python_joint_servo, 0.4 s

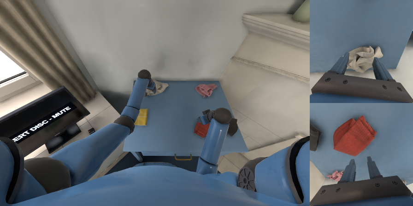R joints 19 -7 131 7 -103 -36, 425 -307 274, 37 0 -93, -32 94 -13, 36. L joints -16 36 68 2 -86 -5, 685 37 255, 29 -11 -95, 36 93 0, 71. Torso joints 639. Base. Head 0 56. Camera 101 -1 947, 56 0 -83, 0 -100 0
right.servo_j([0.336, -0.117, 2.285, 0.128, -1.805, -0.633])
right.gripper.move(0.036)
left.servo_j([-0.277, 0.631, 1.184, 0.028, -1.496, -0.086])
left.gripper.move(0.071)
torso.move(0.639)
base.move(0.000, 0.000, 0.000)
head.move(0.000, 0.981)

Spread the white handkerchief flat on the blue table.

right.servo_j([0.337, -0.117, 2.285, 0.129, -1.805, -0.633])
left.servo_j([-0.290, 0.651, 1.151, 0.027, -1.489, -0.086])
